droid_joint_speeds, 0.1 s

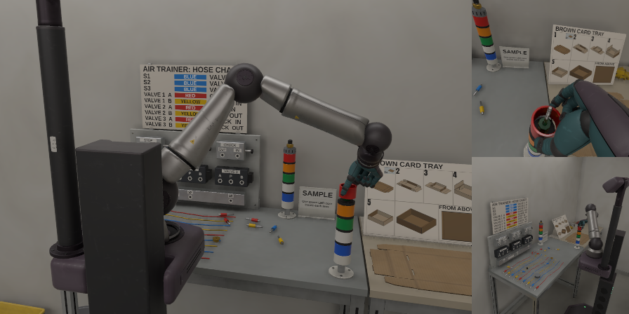R joints 53 43 -32 75 68 74 -66, 373 -477 275, 19 38 -90, 89 -45 0, 31, tips 15 12 125, 15 73 125, 7 44 69, -10 41 62, -21 40 56. Torso joints 761. Base. Camera -801 -381 641, 95 20 -24, 21 -98 1

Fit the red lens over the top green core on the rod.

[0.00, 0.00, 0.00, 0.00, 0.00, 0.00, 0.00, 0.83, 0.000, 0.000, 0.000, 0.000, 0.000, 0.000, 0.000, 0.000, 0.000, 0.000, 0.000, 0.000, 0.000, 0.000, 0.000, 0.000, 0.000, 0.000, 0.00]
